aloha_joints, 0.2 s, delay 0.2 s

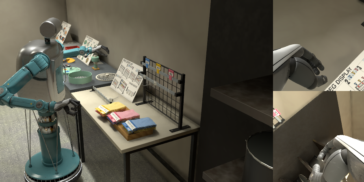R joints -49 40 50 116 23 7 38, 379 -565 263, 81 -14 -57, 56 -10 82, 6, tips 18 32 107, 18 62 108, 6 43 74. L joints -38 49 48 127 49 -11 16, 448 476 331, 82 0 -58, -58 1 -82, 13, tips 15 -33 124, 22 -61 126, 4 -61 125. Torso joints 293. Base. Camera 704 -2105 1005, 0 93 -37, 100 0 0
[-0.656, 0.856, 0.844, 2.209, 0.850, -0.189, 0.273, 0.14, 0.015, -0.033, 0.124, 0.022, -0.061, 0.126, 0.004, -0.061, 0.125, -0.859, 0.696, 0.875, 2.033, 0.395, 0.119, 0.661, 0.06, 0.018, 0.032, 0.107, 0.018, 0.062, 0.108, 0.006, 0.043, 0.074, 0.293, 0.000, 0.000, 0.000]

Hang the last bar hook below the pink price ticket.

[-0.659, 0.858, 0.845, 2.208, 0.852, -0.186, 0.274, 0.14, 0.015, -0.033, 0.124, 0.021, -0.062, 0.126, 0.004, -0.060, 0.126, -0.857, 0.695, 0.874, 2.034, 0.394, 0.116, 0.659, 0.06, 0.018, 0.031, 0.107, 0.018, 0.061, 0.107, 0.006, 0.043, 0.074, 0.293, -0.002, -0.010, -0.101]
